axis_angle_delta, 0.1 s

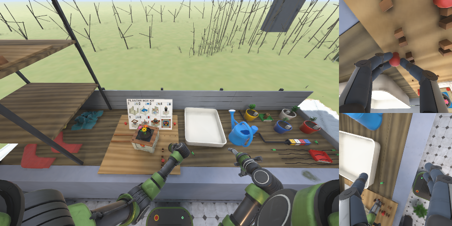R 372 -391 254, 37 -18 -91, -91 -29 -31, 124, tips 0 -71 145, 12 70 147, -12 70 147. L 522 -52 54, 23 -14 -96, 53 85 0, 14, tips 0 16 144, 12 -14 146, -12 -15 146. Base. Head 0 46. Camera 114 -2 928, 70 0 -72, 0 -100 0

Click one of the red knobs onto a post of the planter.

right position: 0.0 0.0 0.0; rotation: -0.99 -0.13 -0.04 0.1; gripper: 12.4; thumb: 0.0 0.0 0.0; index: 0.0 0.0 0.0; middle: 0.0 0.0 0.0
left position: 0.4 4.1 4.3; rotation: 0.03 0.04 1.00 3.0; gripper: 0.0; thumb: 0.0 -1.7 -0.7; index: 0.0 1.5 -0.6; middle: 0.0 1.3 -0.5
base: 0.0 0.0 0.0
